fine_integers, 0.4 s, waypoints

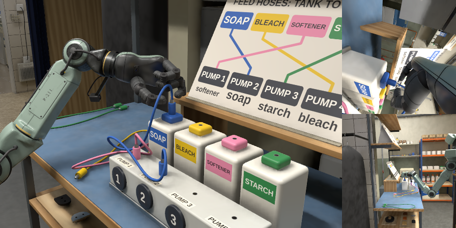R 642 311 204, 80 -49 -35, 55 83 10, 14, tips 23 33 129, 23 79 130, 8 52 90, -14 49 80. Base. Camera 904 -453 443, -31 89 -32, 94 33 0
64167,31096,20436,6304,18361,-2963,1408,2291,3269,12897,2311,7930,13030,836,5244,8998,-1357,4853,7997,0,0,0

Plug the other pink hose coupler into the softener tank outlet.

60213,33511,21365,6438,18441,-2854,1382,2268,3309,12896,2292,7958,12984,834,5243,9007,-1357,4853,8025,0,-1,2
